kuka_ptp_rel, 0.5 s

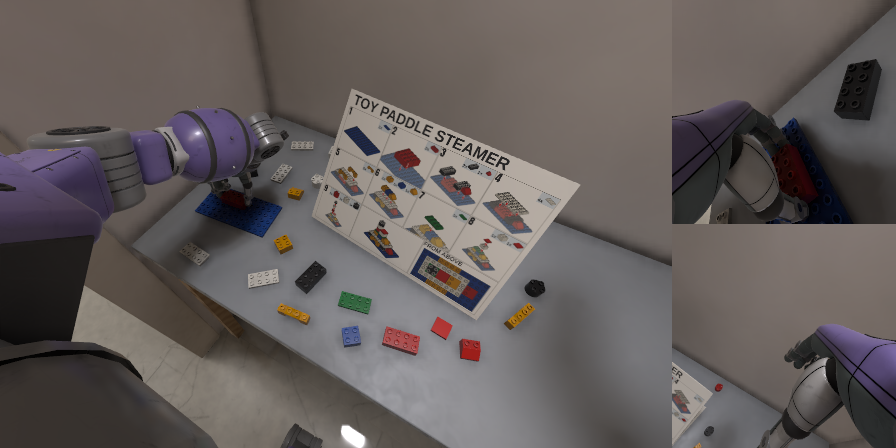R joints 131 44 -62 95 -100 107 -133, 494 -192 598, 0 0 -100, 100 0 0, 96, tips 15 -12 123, 21 106 124, 4 106 125, -13 107 122. L joints 64 50 -65 61 38 -89 109, 430 500 27, -22 -3 -97, 11 -99 0, 59, tips 15 -8 124, 24 -82 125, 6 -82 125, -10 -43 56. Torso joints 474. Base. Head 30 55. Camera 128 36 612, 50 29 -82, 50 -87 0

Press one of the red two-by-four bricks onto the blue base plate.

R: PTP_REL {A1 -0.23, A2 0.05, A3 -0.08, A4 0.05, A5 -0.05, A6 -0.15, A7 -0.01}
L: PTP_REL {A1 0.59, A2 2.23, A3 0.95, A4 4.33, A5 0.53, A6 -3.19, A7 0.06}
L: GRIP(70.0)
L: SET_thumb({thumb_x -1.1, thumb_y 7.0, thumb_z 0.0})
L: SET_index({index_x 0.2, index_y -7.3, index_z -0.4})
L: SET_middle({middle_x -0.1, middle_y -9.1, middle_z 0.5})
L: SET_ring({ring_x 0.0, ring_y 2.1, ring_z 4.0})
SET_torso({t1 0.8})
